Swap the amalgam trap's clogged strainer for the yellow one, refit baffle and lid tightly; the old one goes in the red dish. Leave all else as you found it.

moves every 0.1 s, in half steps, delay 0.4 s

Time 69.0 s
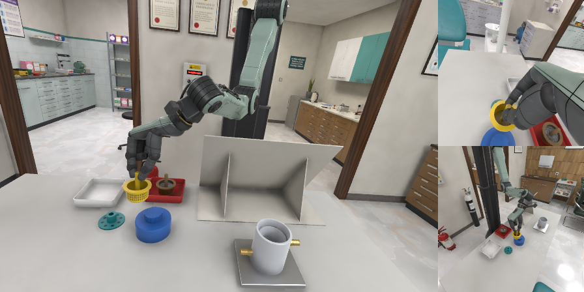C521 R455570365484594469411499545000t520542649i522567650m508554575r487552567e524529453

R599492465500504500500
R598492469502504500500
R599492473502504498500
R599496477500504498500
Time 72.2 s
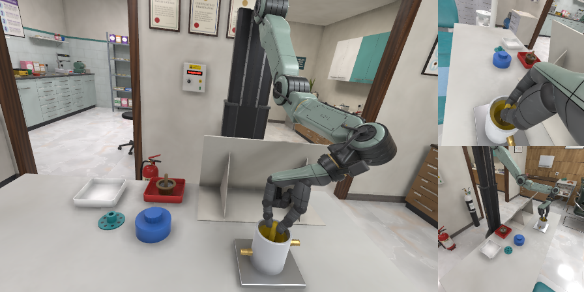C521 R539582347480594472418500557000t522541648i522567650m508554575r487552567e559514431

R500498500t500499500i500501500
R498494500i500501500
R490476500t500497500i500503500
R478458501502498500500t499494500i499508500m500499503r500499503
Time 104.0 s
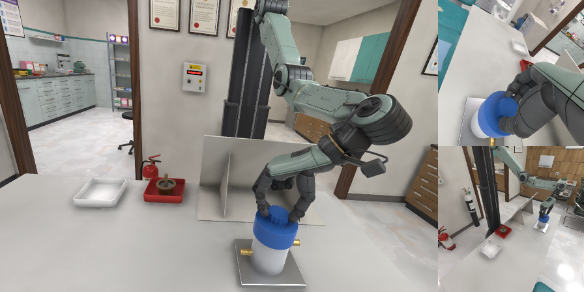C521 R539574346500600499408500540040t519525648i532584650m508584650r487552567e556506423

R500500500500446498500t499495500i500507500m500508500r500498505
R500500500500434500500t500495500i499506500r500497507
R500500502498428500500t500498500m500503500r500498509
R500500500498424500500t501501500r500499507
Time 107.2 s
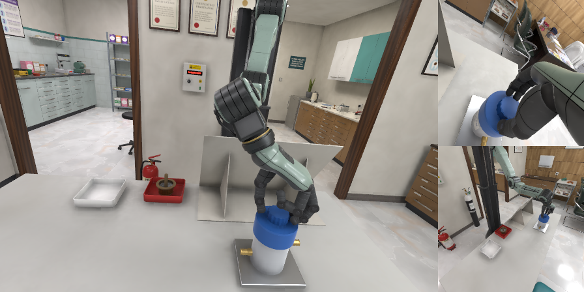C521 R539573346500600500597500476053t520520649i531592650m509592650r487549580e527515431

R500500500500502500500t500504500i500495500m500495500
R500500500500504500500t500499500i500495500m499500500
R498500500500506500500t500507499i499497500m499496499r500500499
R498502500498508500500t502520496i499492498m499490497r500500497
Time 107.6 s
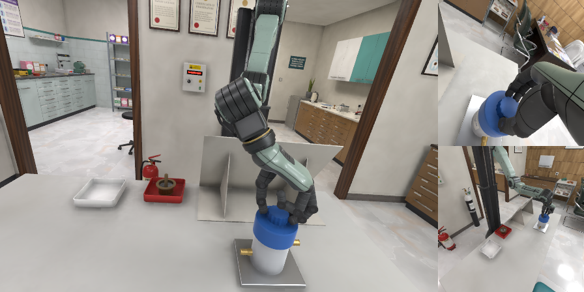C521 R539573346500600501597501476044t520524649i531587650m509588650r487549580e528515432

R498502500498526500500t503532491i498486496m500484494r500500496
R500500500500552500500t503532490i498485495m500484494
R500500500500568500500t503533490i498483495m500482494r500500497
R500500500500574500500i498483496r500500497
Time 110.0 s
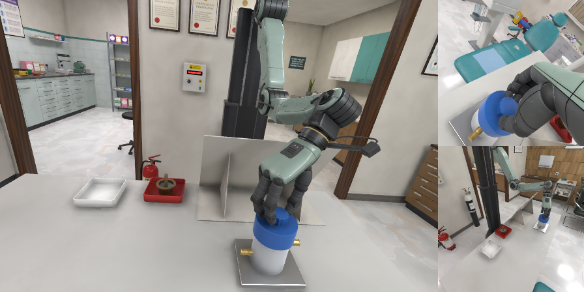C521 R539574346501600500407501464038t520527649i532583650m508585650r487552568e552528447

R498500500502556500500
R498500502500540500500
R500500502500518500500
hold
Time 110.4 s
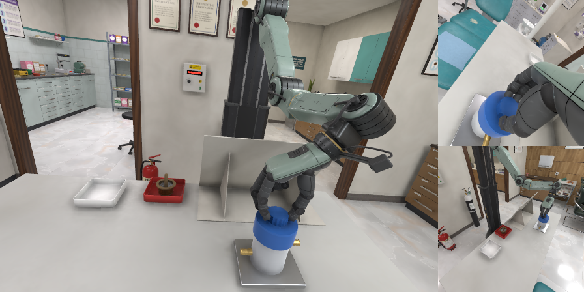C521 R539574346501600499402501518038t520527649i532583650m508585650r487552568e555516432

hold
Rt502524494i498489497m500489496
R500500500500498500500t500507499i499497499m500497499
R500500500500496500500t500499500i500501500m500501500
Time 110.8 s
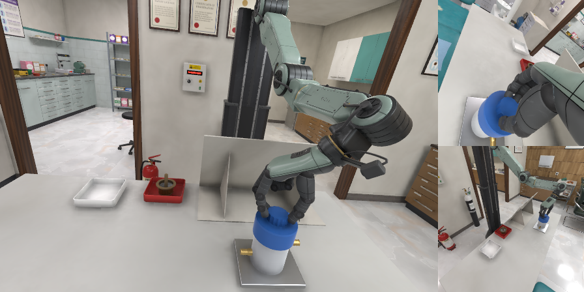C521 R539574346500600499409500541038t520527649i532583650m508585650r487552568e556506422

R500500502500494500500
R500500502500490500500i500501500
R500500500500484500500t499500500m500501500
R500500500500466500500t499498500i500503500m500504500
R500500500500446500500t499494500i500508500m500508500r500498504
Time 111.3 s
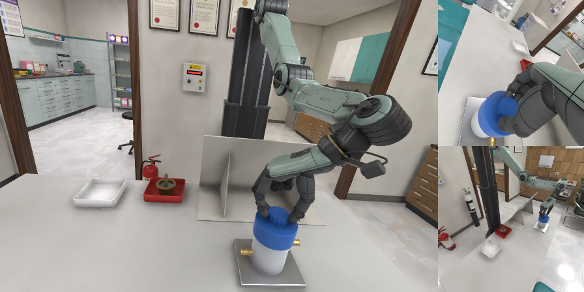C521 R539574346500600500408501540041t520525649i532584650m508586650r487552568e556506422

R500498502500434500500t499494500i499506500m500506500r500499506
R498498502498428500500t499497500m500502500r500499506
R498500500498424500500t499500500r500499507
R498502500498424500500t500502500
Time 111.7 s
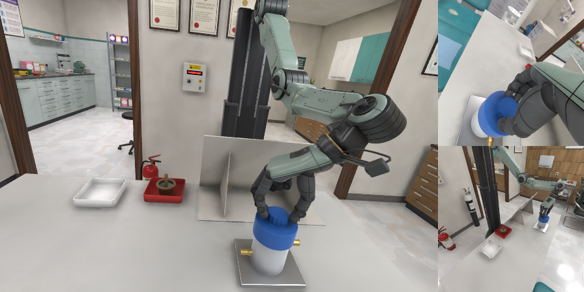C521 R539574346501600500403501525045t521523649i532586650m508588650r487552568e556511427

R500500500498424500500r500499504
R500500500498426500500
R500500498498430498500
R500500498500430498500r500500501
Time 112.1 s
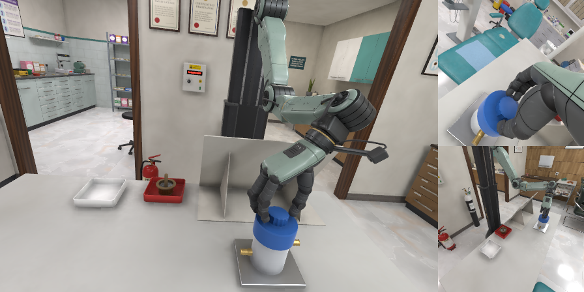C521 R539574346501600501404501471055t519519649i531592650m508593650r487550575e553525443

R500500500500434498500
R500500500498436498500
R498500498498438498500
R498500500500438498500
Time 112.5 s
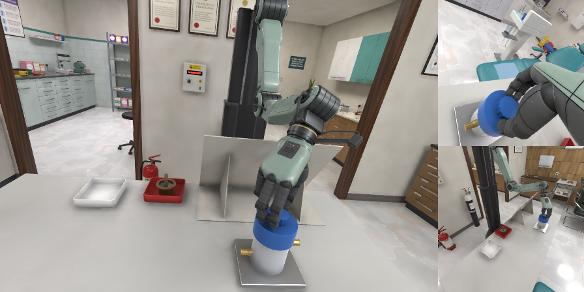C521 R539574346500600501435501424053t519520649i531592650m508593650r487549579e548533456

R500500500500438498500
R500500498500440498500
R500500498500438498500
R500500498500436498500
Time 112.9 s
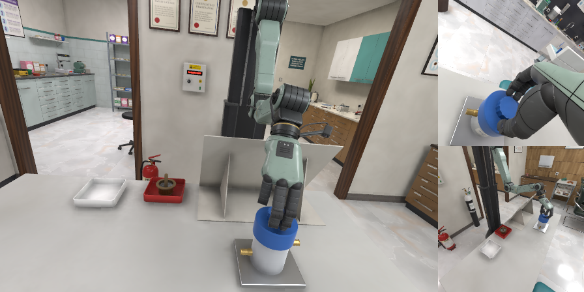C521 R539574346499600501480501402053t519520649i531592650m508593650r487549580e543535460

R500500498502436498500
R500498498502434498500
R498498498502428498500
R500500500502424498500
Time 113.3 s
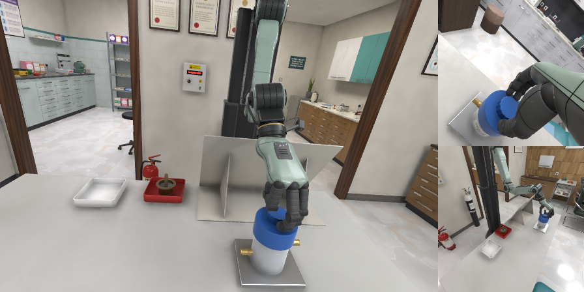C521 R539574346499600500527501404053t519520649i531592650m508593650r487549580e538533457

R500498500502426500500
R500498500502428500500
R500496498502448498500
R500496500502478498500
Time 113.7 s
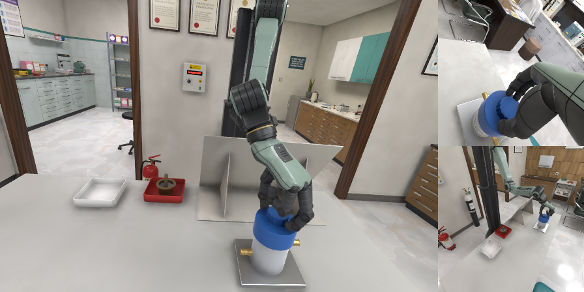C521 R539574346499600500572501431053t519520649i531592650m508593650r487549580e532527447

hold
hold
R500500500500500500500m500499500
Rt500504500i500496500m500496500
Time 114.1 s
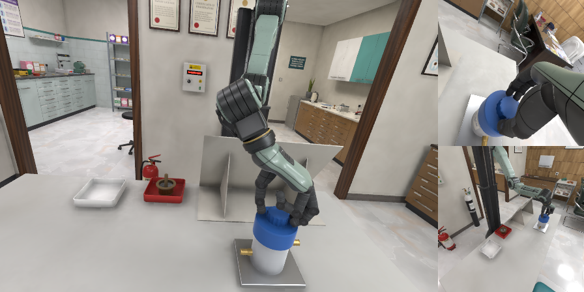C521 R539574346499600500597501474053t519520649i531592650m508593650r487549580e528516432

Rt500505500i500495500m500495500
R500500500500502500500t500505500i500495500m500495500
R500500500500504500500t500504500i500495500m500495500
R500500500500504500500t500499500i500495500m500495500
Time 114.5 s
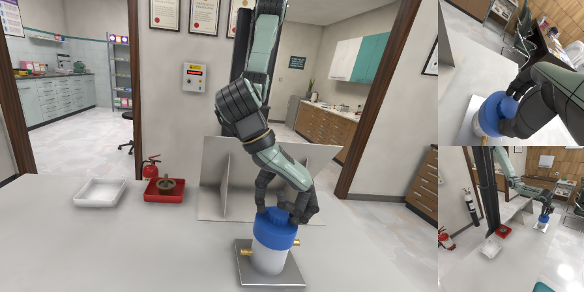C521 R539574346500600500597500477053t519520649i531592650m508592650r487549580e528515432

R500500500500504500500t500501500i500499500m500499500
R500502500500506500500t501514498i499495499m500494498r500500498
R498502500500514500500t502527493i499489497m499489496r500500496
R498500500500536500500t503534490i498485496m499485494
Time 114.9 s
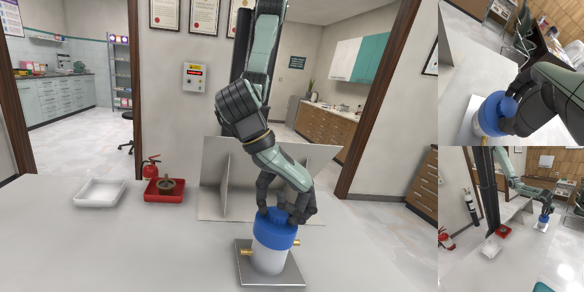C521 R539574346500600500597500475043t519524649i531587650m508587650r487549580e528515432

R500500500500560500500i498485496r500500496
R500500500500572500500t503533490i498483496m499483494r500500497
R500500500500574500500r500500497
R500500500498572500500r500501497
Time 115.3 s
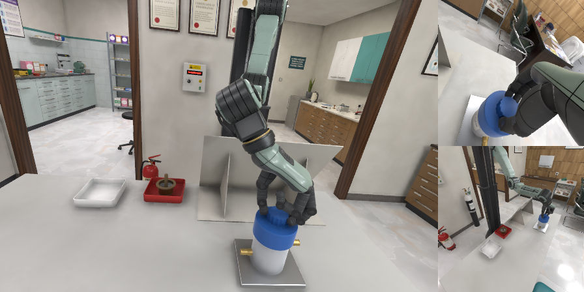C521 R539574346500600500595500469040t519526649i531585650m508585650r487549578e528517434

R500500500498568500500
R500500500500566500500t504533490r500501497
R500500498500566502500
R500500498500564502500r500501497
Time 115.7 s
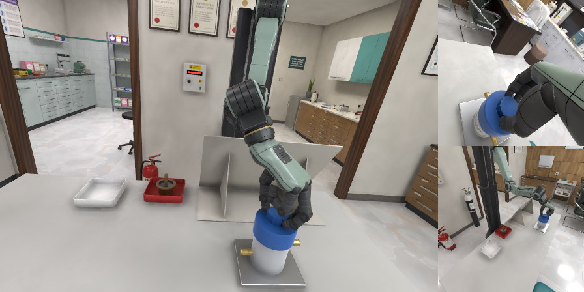C521 R539574346500600501568501426039t519527649i531585650m508585650r487549573e532527447

R500500500498562500500
R500500500498562500500
R500500500500564500500
R500500498500564502500
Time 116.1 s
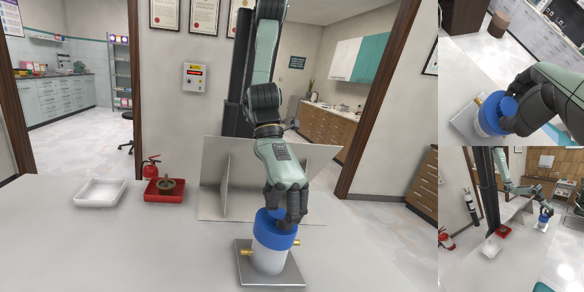C521 R539574346500600501522501402039t520527649i531585650m508585650r487550570e538533457

R500500498500562502500
R498500500500564500500
R498500500500566500500
R500500500502568502500
